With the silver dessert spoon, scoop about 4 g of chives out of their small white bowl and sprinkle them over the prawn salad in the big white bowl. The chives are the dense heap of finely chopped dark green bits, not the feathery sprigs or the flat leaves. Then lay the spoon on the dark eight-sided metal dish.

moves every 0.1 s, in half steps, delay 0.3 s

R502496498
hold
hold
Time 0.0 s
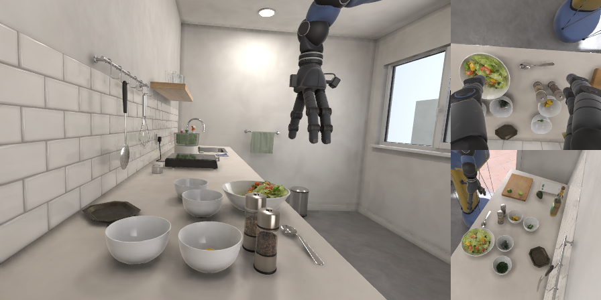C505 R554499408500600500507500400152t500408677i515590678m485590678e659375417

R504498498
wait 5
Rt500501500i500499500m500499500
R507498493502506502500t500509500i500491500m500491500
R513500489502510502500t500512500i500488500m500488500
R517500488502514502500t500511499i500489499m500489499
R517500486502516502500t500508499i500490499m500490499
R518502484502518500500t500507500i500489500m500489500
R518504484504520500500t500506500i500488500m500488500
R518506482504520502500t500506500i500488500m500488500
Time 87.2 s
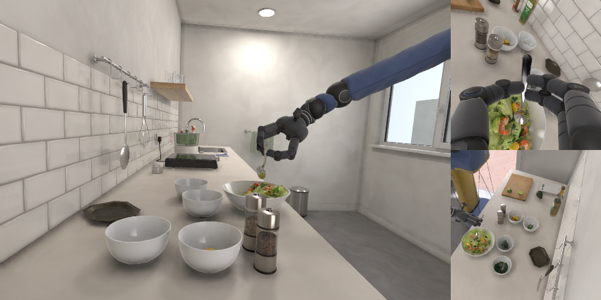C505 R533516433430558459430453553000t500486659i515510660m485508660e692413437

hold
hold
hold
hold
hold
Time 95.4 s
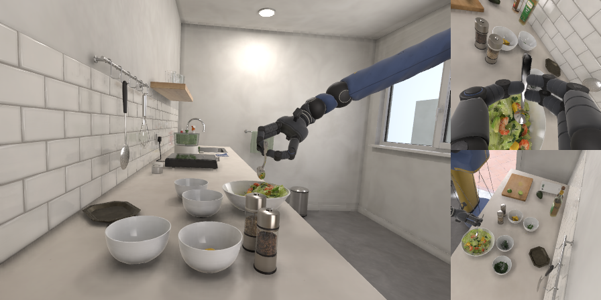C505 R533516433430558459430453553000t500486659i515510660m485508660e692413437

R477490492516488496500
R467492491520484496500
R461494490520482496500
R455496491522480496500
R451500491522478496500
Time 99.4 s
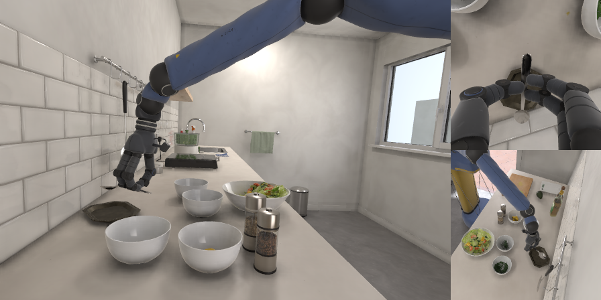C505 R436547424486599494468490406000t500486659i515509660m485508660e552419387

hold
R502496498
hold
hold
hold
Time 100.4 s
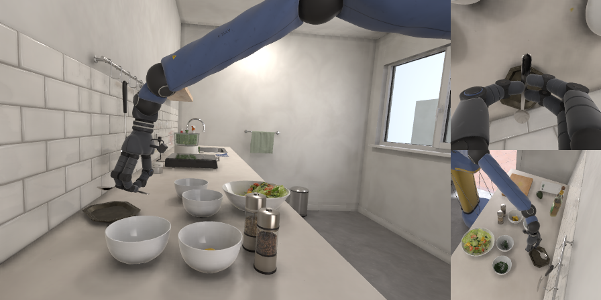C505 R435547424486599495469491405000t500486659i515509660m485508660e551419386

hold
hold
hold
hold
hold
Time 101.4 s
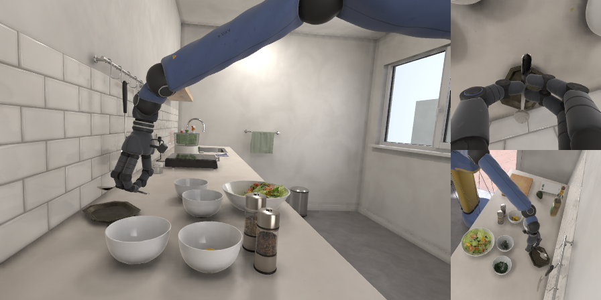C505 R435547424486599495469491405000t500486659i515509660m485508660e551419386

hold
hold
hold
hold
hold
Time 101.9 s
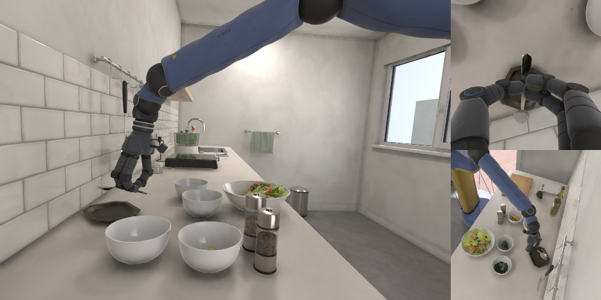C505 R435547424486599495469491405000t500486659i515509660m485508660e551419386

hold
hold
hold
hold
hold
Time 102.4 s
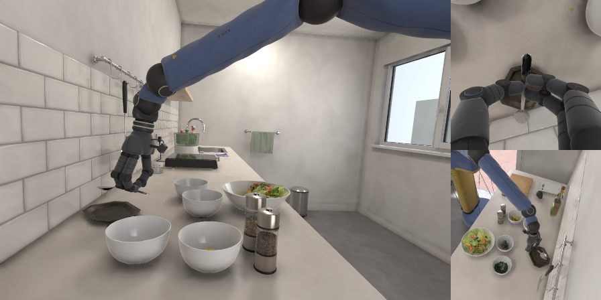C505 R435547424486599495469491405000t500486659i515509660m485508660e551419386

hold
hold
hold
hold
hold
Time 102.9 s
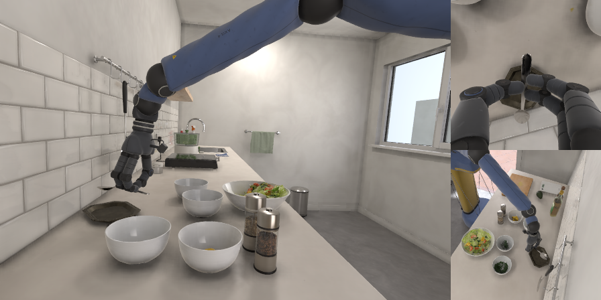C505 R435547424486599495469491405000t500486659i515509660m485508660e551419386

hold
hold
hold
hold
hold
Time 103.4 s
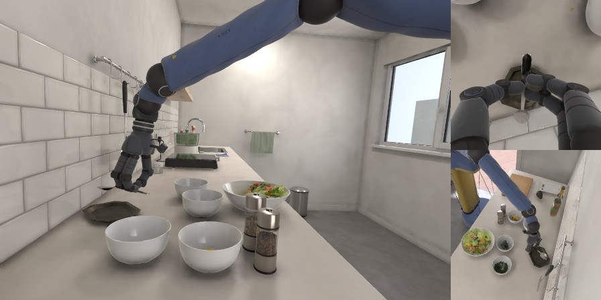C505 R435547424486599495469491405000t500486659i515509660m485508660e551419386

hold
hold
hold
hold
hold
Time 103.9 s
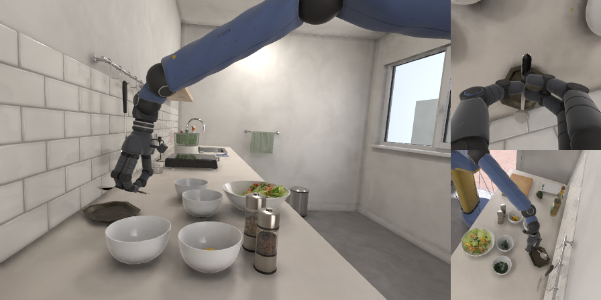C505 R435547424486599495469491405000t500486659i515509660m485508660e551419386

hold
hold
hold
hold
hold
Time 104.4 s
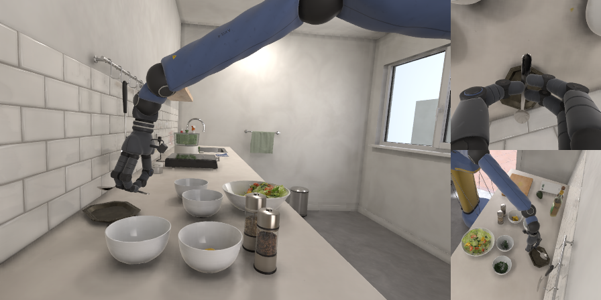C505 R435547424486599495469491405000t500486659i515509660m485508660e551419386

hold
hold
hold
hold
hold
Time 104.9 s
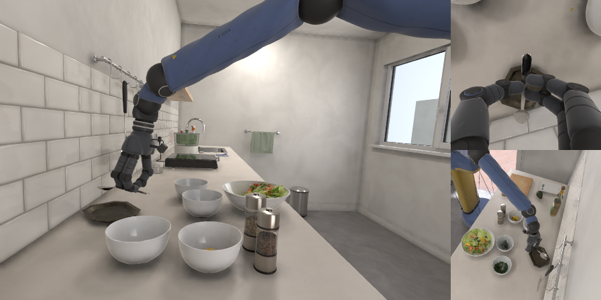C505 R435547424486599495469491405000t500486659i515509660m485508660e551419386

hold
hold
hold
hold
hold
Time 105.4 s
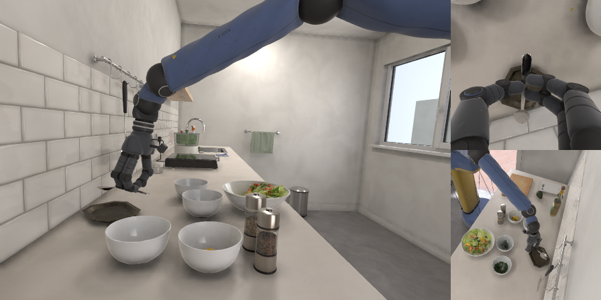C505 R435547424486599495469491405000t500486659i515509660m485508660e551419386

hold
hold
hold
hold
hold
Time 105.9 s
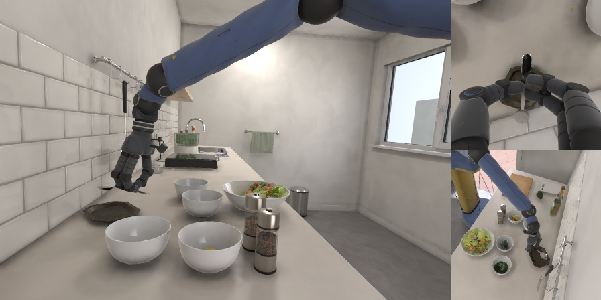C505 R435547424486599495469491405000t500486659i515509660m485508660e551419386

hold
hold
hold
hold
hold
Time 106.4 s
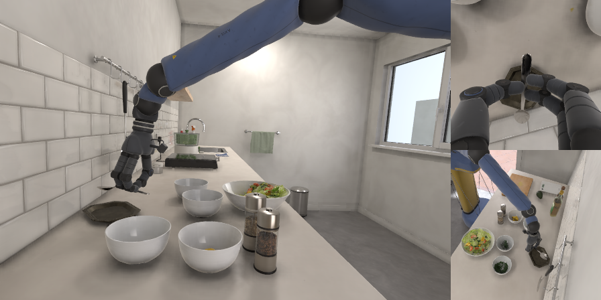C505 R435547424486599495469491405000t500486659i515509660m485508660e551419386

hold
hold
hold
hold
hold
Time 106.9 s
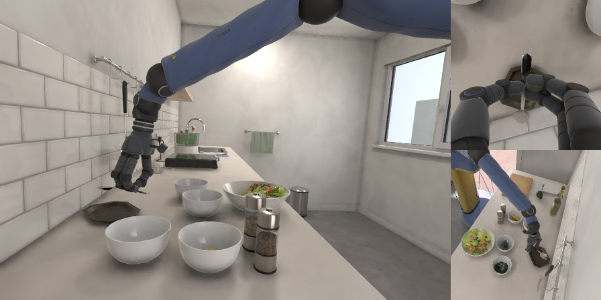C505 R435547424486599495469491405000t500486659i515509660m485508660e551419386

hold
hold
hold
R504496498
R504504498e489528495
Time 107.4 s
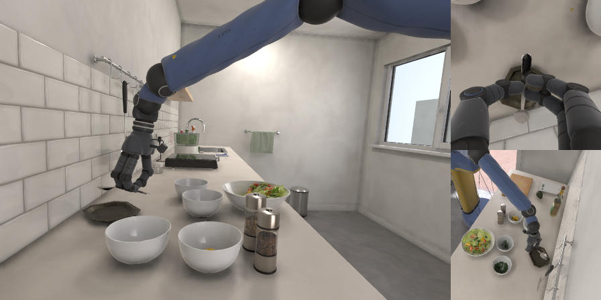C505 R435547424486599495469491405000t500486659i515509660m485508660e551419386

R504520498e487546495
R502536498e490562497
R502540498e490566499
R504538498e490562499
R504524498e490550501
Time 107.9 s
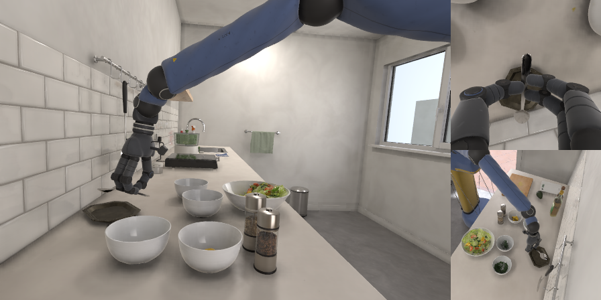C505 R435550424486599495470491405000t500486659i515509660m485508660e551421386

Re490532501
hold
R504496498500500500500
R502498498
hold
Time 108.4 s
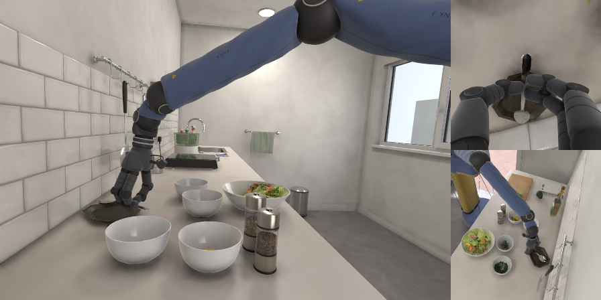C505 R435559424486599495469491405000t500486659i515509660m485508660e551430386

hold
hold
hold
hold
hold
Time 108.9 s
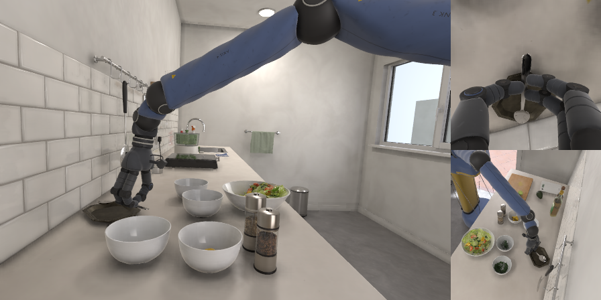C505 R434559424486599495469491405000t500486659i515509660m485508660e551430386

hold
hold
hold
R502496498
R490502497500500502500
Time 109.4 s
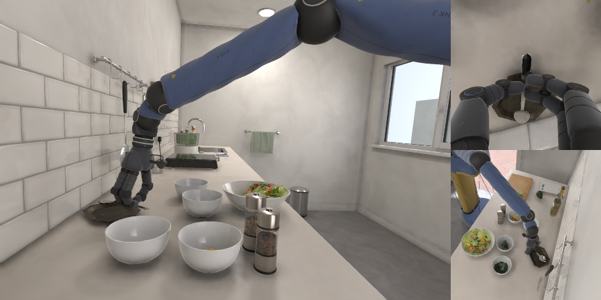C505 R435559424486599495469491405000t500486659i515509660m485508660e551430386

R480510498
R482514498500500502500
R490510497
R498504498
R502498498
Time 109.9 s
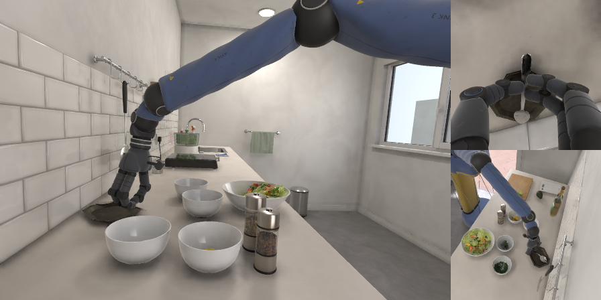C505 R432560424486599495470491405000t500486659i515509660m485508660e549433385

hold
R502496498
hold
hold
hold
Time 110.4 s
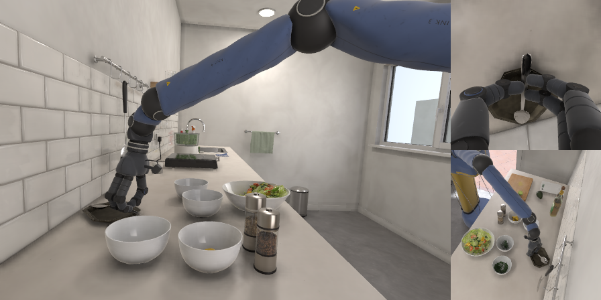C505 R430563424485599495470491405000t500486659i515509660m485508660e548436385

hold
R504494498
R506494497
hold
hold
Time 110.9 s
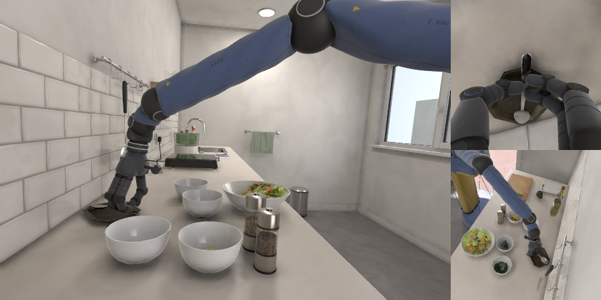C505 R430563424485599495470491405000t500486659i515509660m485508660e548436385

hold
hold
hold
hold
hold
